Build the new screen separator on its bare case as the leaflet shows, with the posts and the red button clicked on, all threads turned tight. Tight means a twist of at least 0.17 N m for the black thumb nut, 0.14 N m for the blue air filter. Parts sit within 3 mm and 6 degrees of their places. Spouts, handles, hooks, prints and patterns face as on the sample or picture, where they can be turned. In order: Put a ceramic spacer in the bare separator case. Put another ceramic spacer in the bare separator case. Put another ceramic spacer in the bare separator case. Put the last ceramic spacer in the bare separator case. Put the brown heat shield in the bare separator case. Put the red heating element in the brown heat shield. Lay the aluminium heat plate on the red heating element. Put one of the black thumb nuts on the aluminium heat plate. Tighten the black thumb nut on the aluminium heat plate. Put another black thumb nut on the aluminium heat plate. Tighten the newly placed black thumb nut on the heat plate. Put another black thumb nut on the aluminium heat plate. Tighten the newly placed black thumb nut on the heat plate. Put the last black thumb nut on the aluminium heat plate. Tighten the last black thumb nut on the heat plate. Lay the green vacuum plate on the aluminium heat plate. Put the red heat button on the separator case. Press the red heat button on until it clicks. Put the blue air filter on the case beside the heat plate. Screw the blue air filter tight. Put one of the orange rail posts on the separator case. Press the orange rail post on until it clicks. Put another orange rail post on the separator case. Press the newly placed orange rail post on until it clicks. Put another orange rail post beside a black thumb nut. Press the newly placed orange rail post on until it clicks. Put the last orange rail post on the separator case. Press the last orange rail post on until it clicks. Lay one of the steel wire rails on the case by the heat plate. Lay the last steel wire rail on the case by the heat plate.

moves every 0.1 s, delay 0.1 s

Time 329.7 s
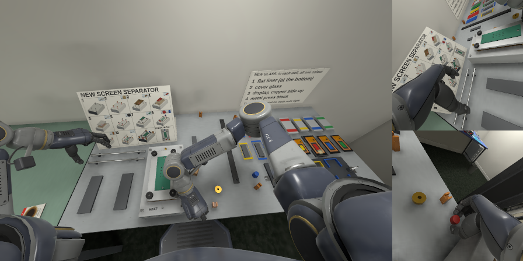C551 R503653270500600500558500419026t515525624i523566626m506566625r490540566l479539560e549578319 L403615310500600500431500428086t515504625i523403626m507403625r490460566l478461560e389607231 E494552

Rt500505500i500494500m500495500
Rt500504499i500498499m500499499
Rt501511497i499496498m500496498r500500498l500500498
Rt502518494i499493497m499493496r500500497
R501496499t502519494i499491497m499492496l501500497
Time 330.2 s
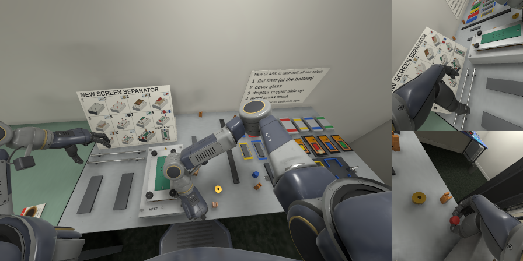C551 R503653270500600500558500419020t515528624i524562625m506563625r490540566l479539559e549576320 L403614310500600500431500428086t515504625i523403626m507403625r490460566l478461560e389606231 E494552

R501491499i499490497m500491496r500500497
R500485499501502500500m500491497r500500497l501501497
R498480499501504500500r500500497
R496476499500508500500r500500497l500500498
R493474499500513500500r500500497l500500498e509489502
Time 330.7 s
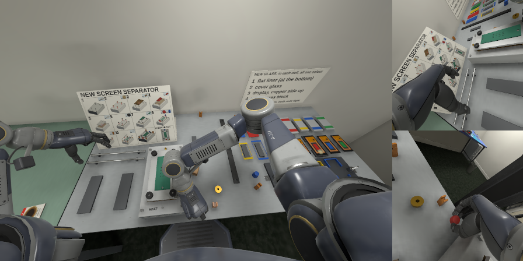C551 R503647270500600501556500417018t515529624i524561625m506562625r490540561l479540555e550574320 L403614310500600500431500428086t515504625i523403626m507403625r490460566l478461560e389606231 E494552

R491476498500516500500e510489502
R490479498500517500500r500501498l500501498e509492501
R489481498500518501500e511492501
R489482498500518501500
R490486498500518500500r499501499l500501499
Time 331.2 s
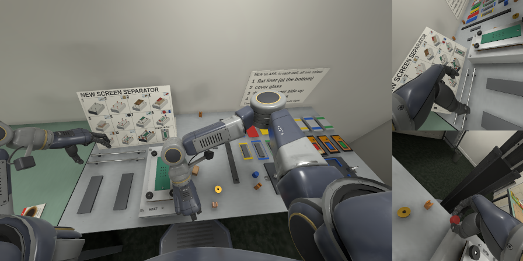C551 R497635269500600501529501404018t515529624i524561625m506562625r491541558l479541552e555569321 L403615310500600500431500428086t515504625i523403626m507403625r490460566l478461560e389606231 E494552

R490490498500518500500
R489492498500519500500
R489493498500519500500r500501499e509496500
R490494498500518501500e509493500
R490495498500518501500
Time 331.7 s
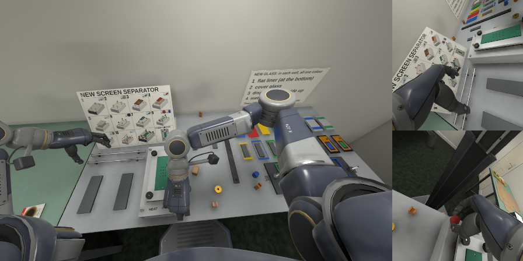C551 R491629269501600500494500400018t515529624i524561625m506562625r490542557l478542551e559567321 L403614310500600500431500428086t515504625i523403626m507403625r490460566l478461560e389606231 E494552

R490495498500518500500
R490495498500518500500
R490495498500518501500
R489495498500518501500e505492500
R489495498500518500500e503488501
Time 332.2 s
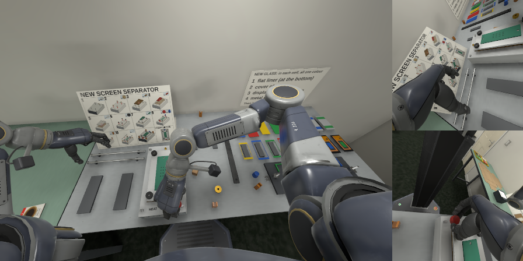C551 R485626268500600500461500408018t515529624i524561625m506562625r490542556l478542551e563564321 L403614310500600500431500428086t515504625i523403626m507403625r490460566l478461560e389606231 E494552

R490496498500518500500e499488500
R490498497500518500500e501488501
R490500498500518501500e498486500
R490501498500519501500
R490501498500519500500
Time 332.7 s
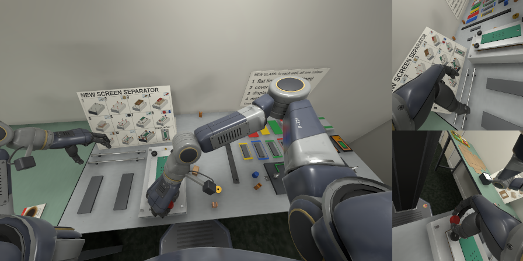C551 R478625267500600500432500427018t515529624i524561625m506562625r490542556l478542551e562557321 L403615310500600500431500428086t515504625i523403626m507403625r490460566l478461560e389607231 E494552

R489502498500518500500
R490503498500518500500
R491505498500517500500
R492507498500515500500e484491499
R495509498500511500500e488499500
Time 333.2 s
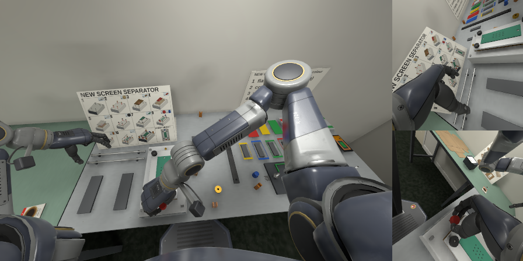C551 R472627267500600500411500454018t515529624i524561625m506562625r490542556l478542551e555549320 L403615310500600500431500428086t515504625i523403626m507403625r490460566l478461560e389606231 E494552

R497510498500506501500e493507501
R499508499500503501500
R501506500
hold
hold
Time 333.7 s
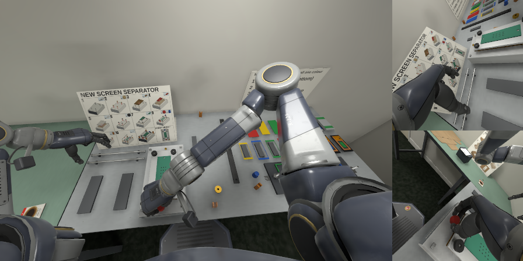C551 R470631266500600500407500464018t515529624i524561625m506562625r490542556l478542551e552551321 L403615310500600500431500428086t515504625i523403626m507403625r490460566l478461560e389606231 E494552

hold
R501501499
R501503498
R502505498
R502506499
